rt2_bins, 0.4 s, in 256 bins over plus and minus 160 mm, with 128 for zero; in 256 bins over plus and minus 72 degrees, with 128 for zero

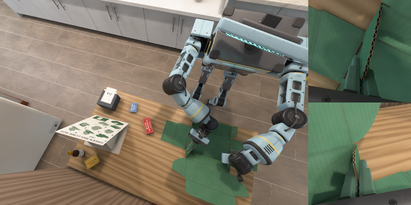R 669 -114 860, 86 -30 -42, -24 -95 19, 2. L 628 110 854, -18 11 -98, 20 -97 -14, 2. Base. Camera 742 -244 1771, -31 -18 -94, -33 94 -7

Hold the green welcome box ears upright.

0 128 128 128 128 128 127 190 128 128 128 128 128 128 255 128 128 128
